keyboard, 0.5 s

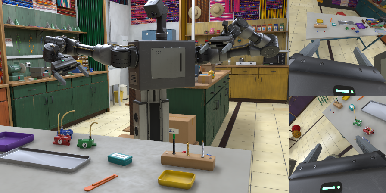R -314 107 1293, 66 55 -50, -70 24 -67, 110. L 323 -1 1383, -62 43 -65, -73 0 69, 110. Camera 347, 0 15 99, 100 2 0

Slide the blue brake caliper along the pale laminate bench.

R> a11 f25 s33 i21 e18 j11
